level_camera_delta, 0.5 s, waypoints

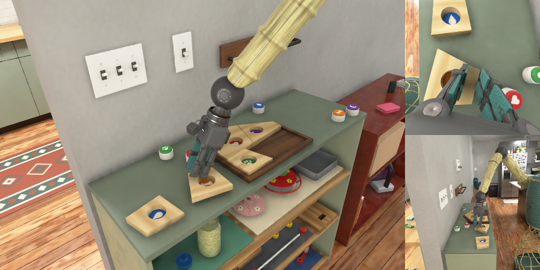R -42 531 695, -38 91 -13, -33 0 94, 27. Base. Camera 582, -3 52 85, 100 5 0

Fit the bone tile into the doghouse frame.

R536454512500444499492 B500500500
